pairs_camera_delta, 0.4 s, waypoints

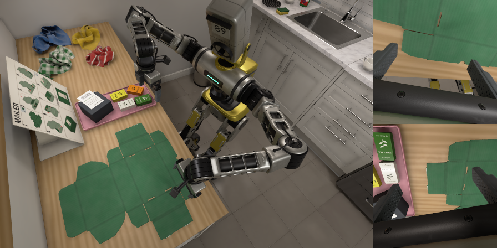R -159 -142 843, -7 58 81, 66 64 -39, 110. L -11 218 751, -26 41 87, -49 -83 25, 110. Base. Camera 864, 7 -58 -81

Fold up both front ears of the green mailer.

R: position x=+0 y=+0 z=+0 | L: position x=+38 y=+51 z=-19 rotation rx=-13.5 ry=+11.3 rz=-6.0 | base forward=+0 left=+0 turn_left=+0.0
